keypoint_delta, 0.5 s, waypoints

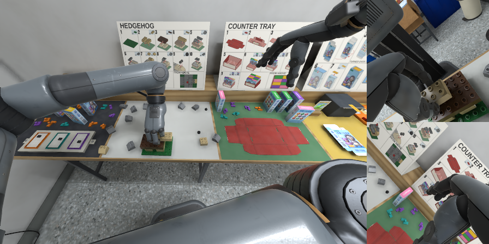R 280 191 355, 0 100 0, -25 0 97, 96, tips 17 -13 122, 29 106 123, 6 107 125, -18 107 121. L -110 411 268, 0 100 1, -1 -1 100, 26, tips 16 -24 123, 25 -67 124, 6 -67 125, -14 -43 56. Head -14 51. Camera 497, 0 77 63, 100 0 0

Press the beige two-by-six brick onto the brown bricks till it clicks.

R500500500t500500500 L499504497499500485496500514t502480495i499509498m500511496r500501500
